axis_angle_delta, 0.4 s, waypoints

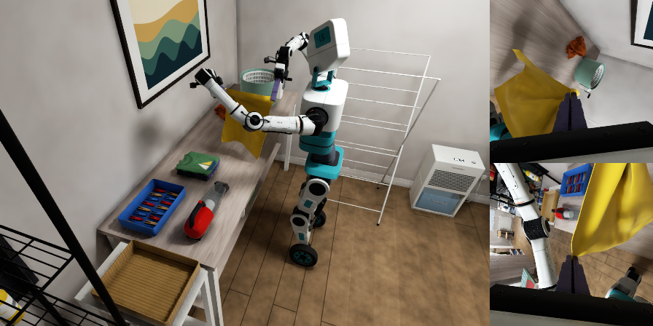R 283 170 432, 0 73 -69, 12 -68 -72, 2. L 553 191 445, 1 -80 -60, 53 -50 68, 2. Base. Camera -74 1512 1111, 28 -73 -62, -93 -36 0

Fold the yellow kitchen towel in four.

right position: -0.4 -1.5 -1.7; rotation: -0.36 0.81 -0.46 2.4; gripper: 0.0
left position: 0.1 -1.5 -1.6; rotation: -0.14 0.76 0.64 8.3; gripper: 0.0
